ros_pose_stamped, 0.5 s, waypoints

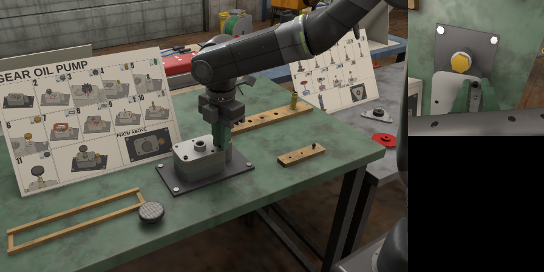R 475 220 929, 0 0 -100, -98 -22 0, 17. Camera -122 593 1401, 74 -40 -54, -49 -87 -3
pose: {position: {x: 0.4750, y: 0.2205, z: 0.9294}, orientation: {x: 0.780, y: -0.626, z: 0.000, w: 0.001}}
gripper: {position: 0.0167}

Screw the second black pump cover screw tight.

pose: {position: {x: 0.4753, y: 0.2205, z: 0.9293}, orientation: {x: 0.997, y: -0.080, z: 0.001, w: 0.002}}
